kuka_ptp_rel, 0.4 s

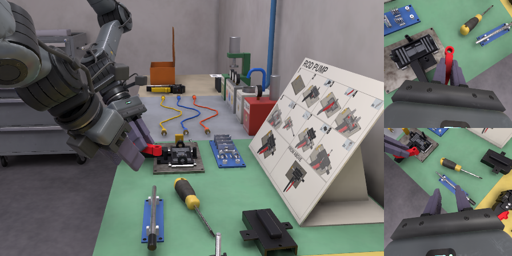R joints 52 86 -120 130 7 -14 -135, 265 -252 144, 42 49 -77, 76 -65 0, 36. L joints 32 38 -108 115 26 -52 -135, 284 14 73, 49 -40 -77, -63 -78 0, 16. Torso joints 507. Base. Camera 328 -848 388, 8 95 -31, 100 -9 0

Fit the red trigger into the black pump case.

R: PTP_REL {A1 0.00, A2 0.08, A3 -0.01, A4 0.10, A5 -0.03, A6 -0.03, A7 -0.02}
L: PTP_REL {A1 -4.86, A2 -11.44, A3 -4.07, A4 -5.22, A5 45.91, A6 -13.02, A7 -17.21}
L: GRIP(0.0)
